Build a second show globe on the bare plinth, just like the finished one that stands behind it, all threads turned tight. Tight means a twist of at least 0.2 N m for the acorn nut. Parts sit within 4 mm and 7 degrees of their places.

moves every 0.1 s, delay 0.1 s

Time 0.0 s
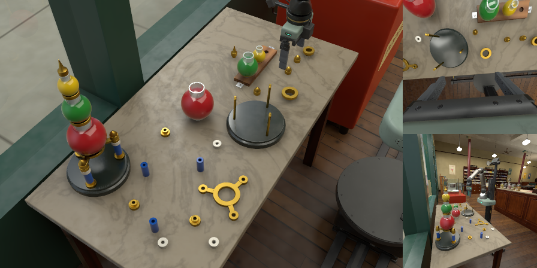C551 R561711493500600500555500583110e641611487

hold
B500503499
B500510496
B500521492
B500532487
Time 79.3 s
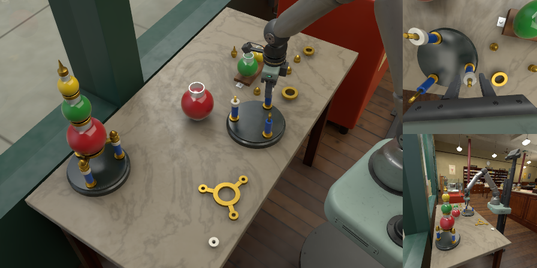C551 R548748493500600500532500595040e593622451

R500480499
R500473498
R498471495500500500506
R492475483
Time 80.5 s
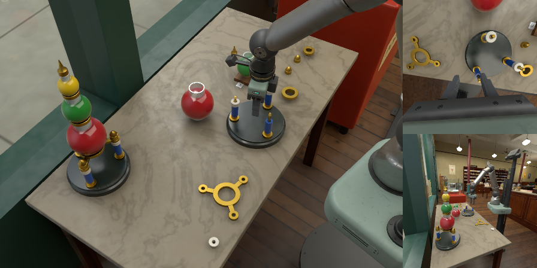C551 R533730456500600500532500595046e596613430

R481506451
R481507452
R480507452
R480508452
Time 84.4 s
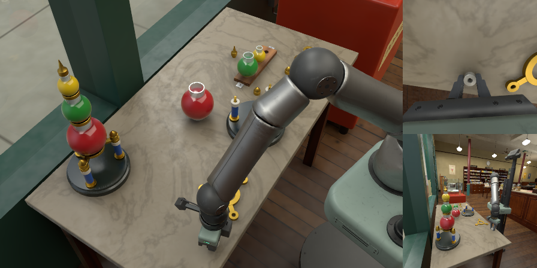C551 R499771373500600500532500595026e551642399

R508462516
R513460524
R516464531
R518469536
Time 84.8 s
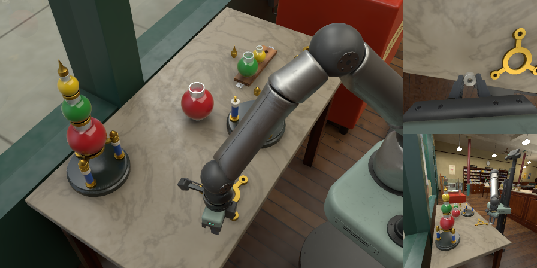C551 R503755380499600500532500595026e560631405

R520472539
R521476541
R521479542
R521481542
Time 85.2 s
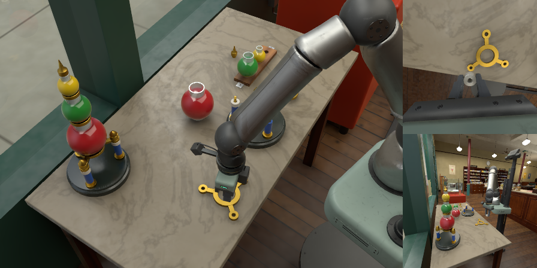C551 R511743397499600500532500595026e574621414

R522482543
R522484544
R522486544
R523488544
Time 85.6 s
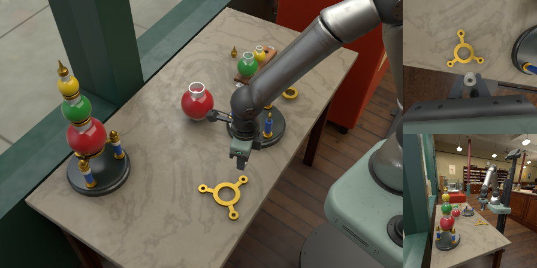C551 R521735416500600500532500595026e587614419

R523490545
R523492546
R523494546
R523497546
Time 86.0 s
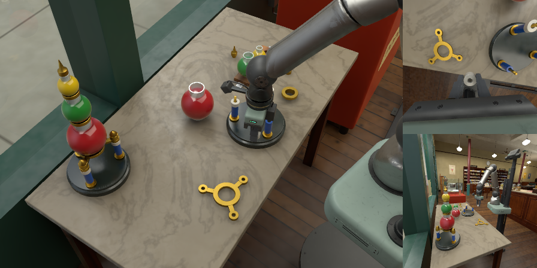C551 R531730436500600500532500595026e597611422

R522500545
R520505541
R518510535
R512513523
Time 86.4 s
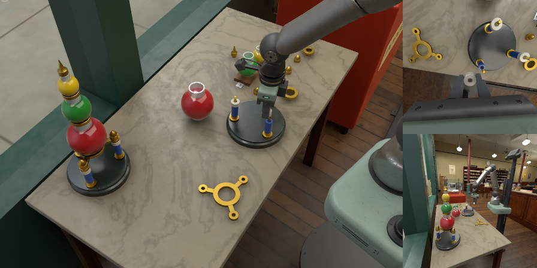C551 R541730455500600500532500595026e601610427

R506514511
R502511504
R501507501
R500503500
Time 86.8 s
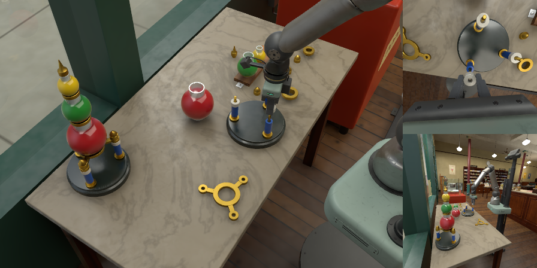C551 R544736462500600500532500595026e599612431

hold
hold
R500504500
R500508500
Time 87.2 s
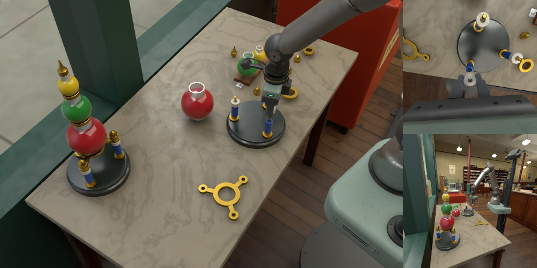C551 R544736462500600500532500595026e599612431

R500510500
R500511500
R500516500
R499519500
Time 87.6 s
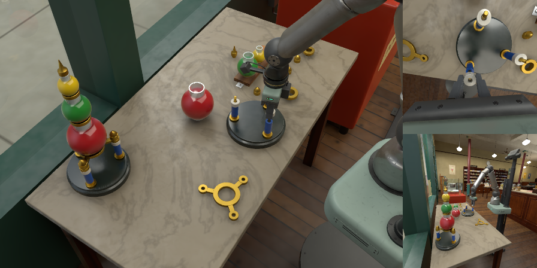C551 R544741462500600500532500595026e596613433

R500516500
R500510499
R500505499
hold
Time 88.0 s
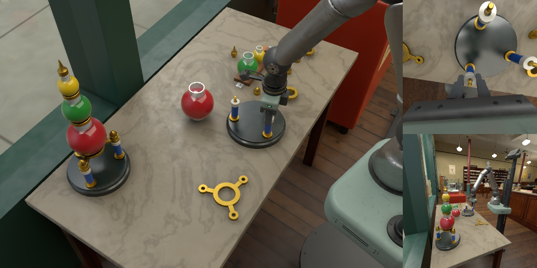C551 R544747462500600500532500595026e592616437

hold
R500500500500500500514
hold
hold
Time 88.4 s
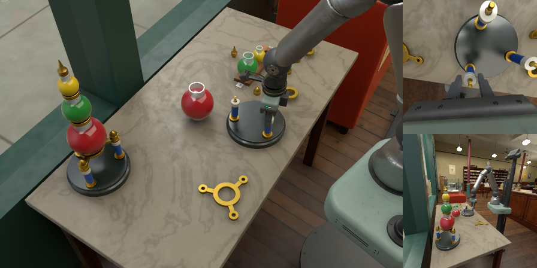C551 R544748462500600500532500595040e592616437

hold
R500498500
R500489500
R500480500
R499473499
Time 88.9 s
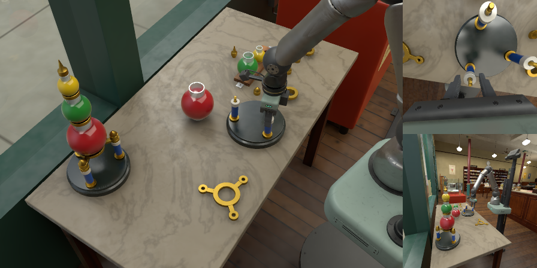C551 R544746462500600500532500595040e593615436

R496472495500500500540
R488479483500500500540
R480489470500500500540
R474498461500499500519
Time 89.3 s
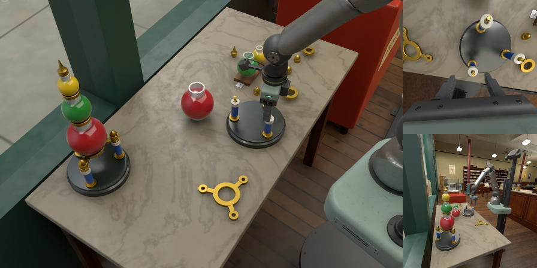C551 R542735458500600500532500595079e599612430

R471505457
R469511456
R470515457499499500500
R471519458
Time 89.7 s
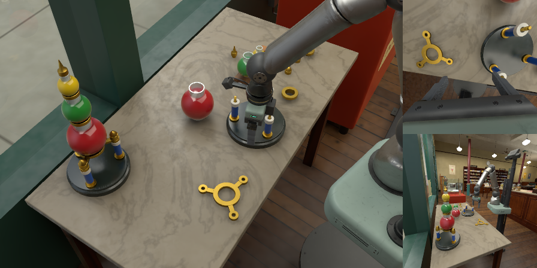C551 R529736440500600501531499595098e592613426

R471522459500499500500
R473526460
R476530463500499501500
R480535470
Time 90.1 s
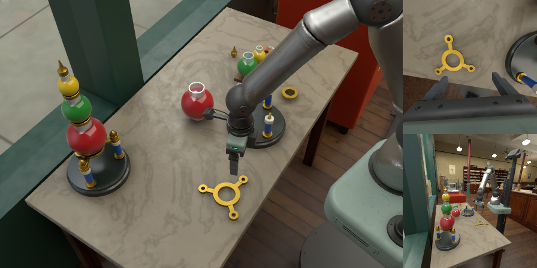C551 R517746422501600500530499595098e577620423

R484536477
R491531487
R497523495
R499514499
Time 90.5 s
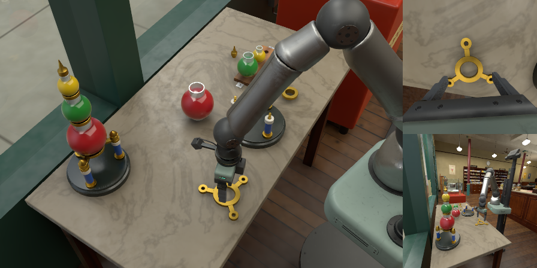C551 R510761411500600500529500596098e563629419

R499508500500499500500
R500503500
hold
R500500500
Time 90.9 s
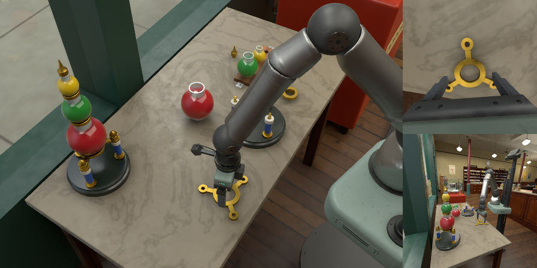C551 R510765411500600500528500596098e560632419

hold
R500502500
R500508500
R500515500
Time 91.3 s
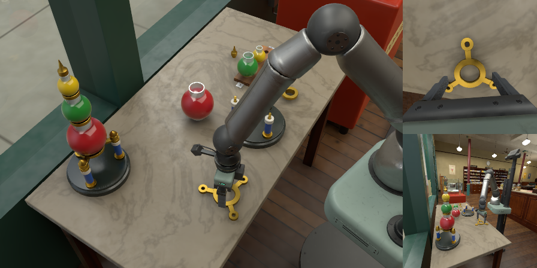C551 R510766411500600500528500596098e560632419

R500516500
R501513500
R501507500
R500502500
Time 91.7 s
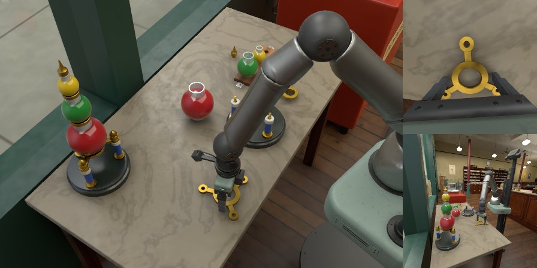C551 R510772411500600500528500596098e556636418

hold
R500500500500500500460
R500500500500500500460
R500500500500500500460
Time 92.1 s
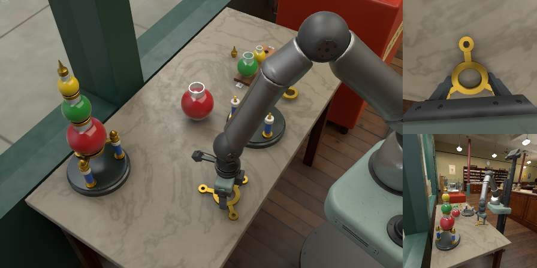C551 R510772411500600500528500596079e556636418

R500500500500500500490
R500500500500500500490
R500500500500500500490
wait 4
R500491500
R500480501
R501466505
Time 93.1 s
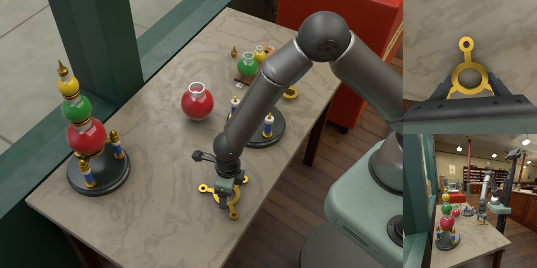C551 R510771411500600500528500596079e557635418

R504456511500498500500
R508453518500497500500
R511457525500497500500
R512462531499497500500
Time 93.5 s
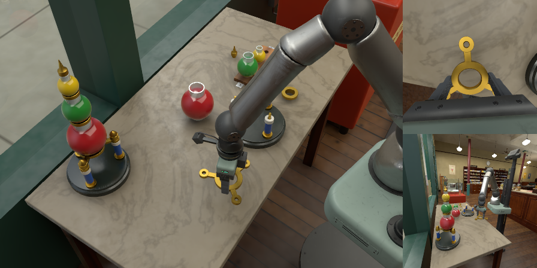C551 R512754416500600500526500596079e569625421

R514466536500497500500
R516471540500497500500
R517475542500497500500
R518478544500497500500
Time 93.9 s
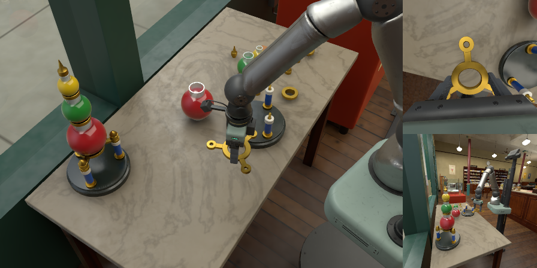C551 R518739431500600500521500598079e583617426

R518482545500497500500
R518486546500497500500
R519489547501497499500
R519492547501497500500
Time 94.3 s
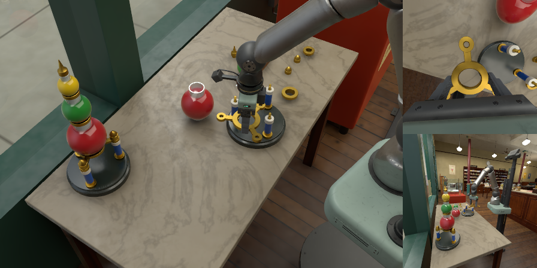C551 R526732451499600499517501599079e592614431

R519496546500497500500
R518503543
R515508537500499500500
R509511524
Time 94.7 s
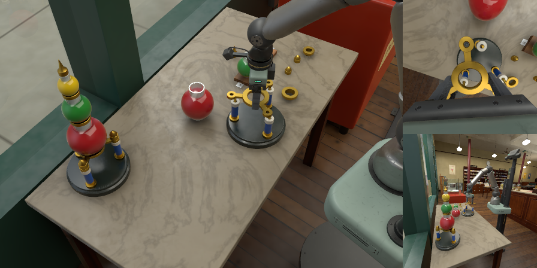C551 R534731471500600499513501599079e596615437

R505513512501499500500
R502510504
R501506501
hold
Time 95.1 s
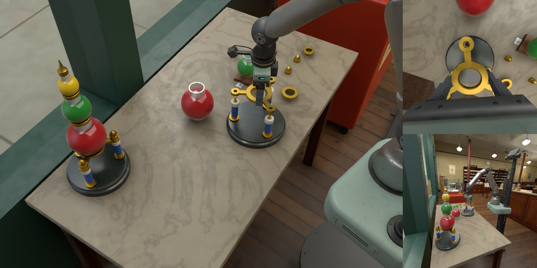C551 R537736478500600500511500599079e594617442

hold
hold
R500502500
R500506500
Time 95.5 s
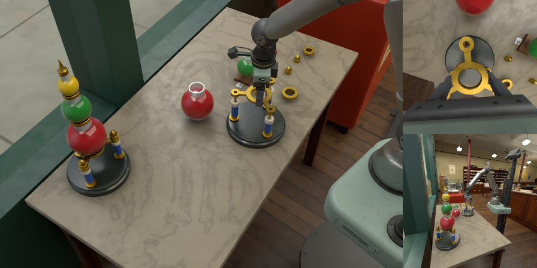C551 R537737478500600500511500599079e594617442

R500507500
R500507499
R500509499
R500510500
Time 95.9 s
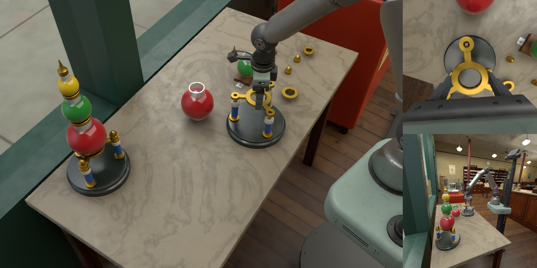C551 R537741478500600500511500599079e592619444

R500509500
R500506500
R500502500
hold
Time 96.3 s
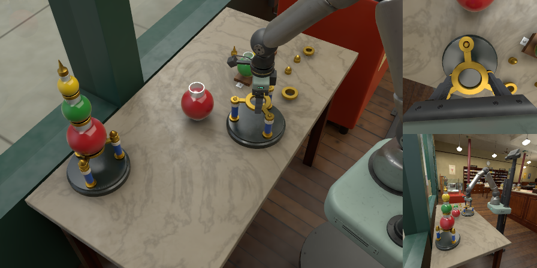C551 R537744478500600500511500599079e590620445

hold
R500501500500500500513
hold
hold
hold
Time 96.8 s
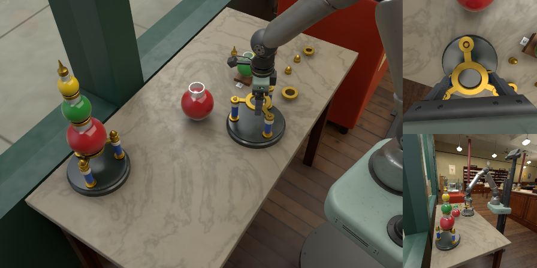C551 R537745478500600500511500599092e590620446

R500494500
R500484500
R502477504
R506475510
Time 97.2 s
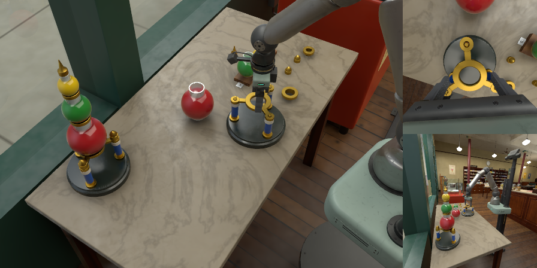C551 R537740478500600500511500599092e592619444

R512478521499499500460
R520484534499499500460
R525491544500500500467
R527497546
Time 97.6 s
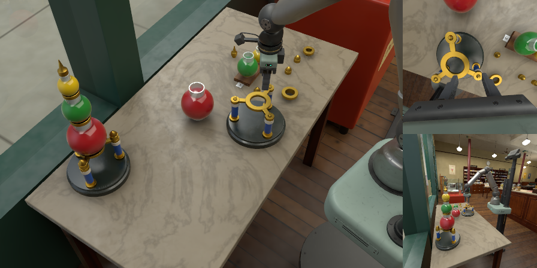C551 R544732490500600500510500599044e598617444

R528501547500499500500
R528504548
R528507548
R527509547501499500500
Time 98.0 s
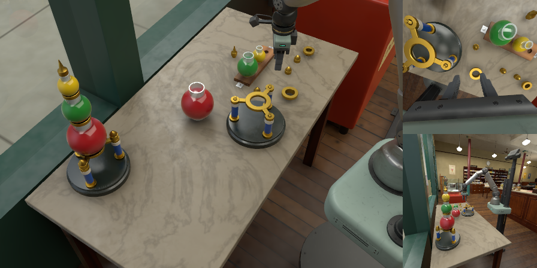C551 R556732511499600499510501600044e602620453

R527510546e510516528
R527512546500499500500
R527515545500499500500
R526518544
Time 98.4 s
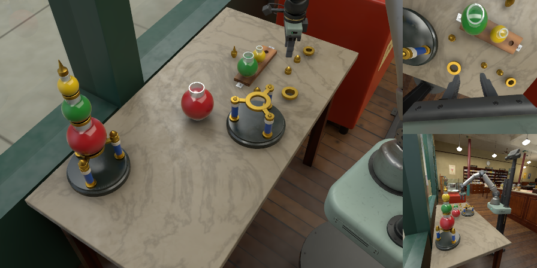C551 R568737532499600499508501600044e606627465

R525521543
R524524542501499500500
R522529538
R518533531
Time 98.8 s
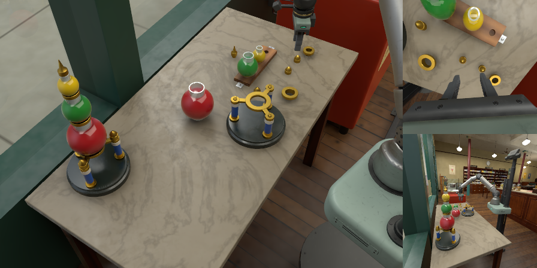C551 R579747550500600500507500600044e609639479

R512532521
R506526511
R502518504
R500511501
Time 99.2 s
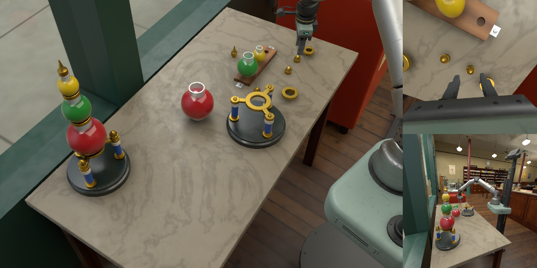C551 R584760558500600500507500600044e611650488

R500506499
hold
hold
hold
R500506501
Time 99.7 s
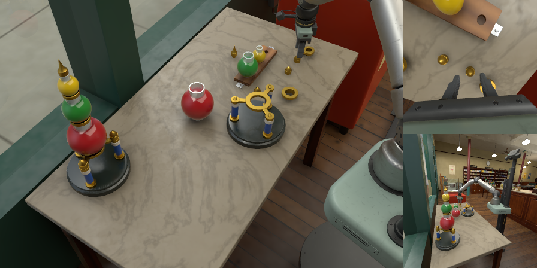C551 R584762558500600500507500600044e610652489

R499513501
R499519501
R500520500
R501516500
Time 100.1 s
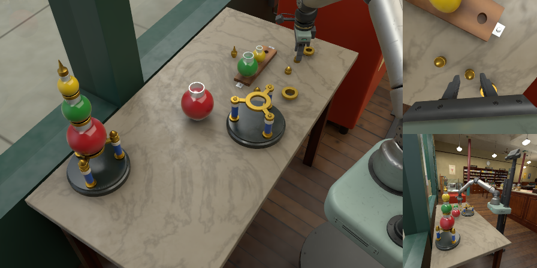C551 R583767559500600500507500600044e610655490

R500510500
hold
R500501500
R500500500500500500460
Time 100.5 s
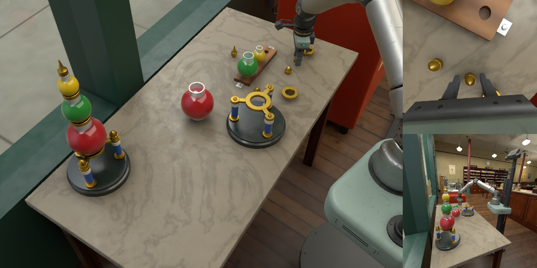C551 R584772559500600500507500600044e609658492

R500500500500500500460
R500500500500500500462
hold
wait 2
R500490500
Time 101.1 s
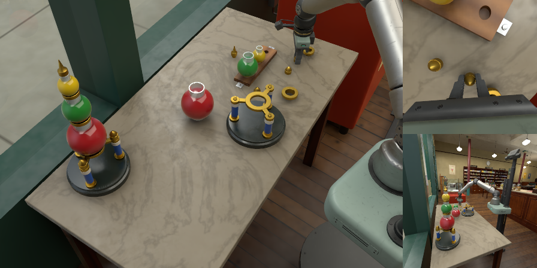C551 R584772558500600500507500600024e609658492

R499480498
R496469493
R492462486
R488459478
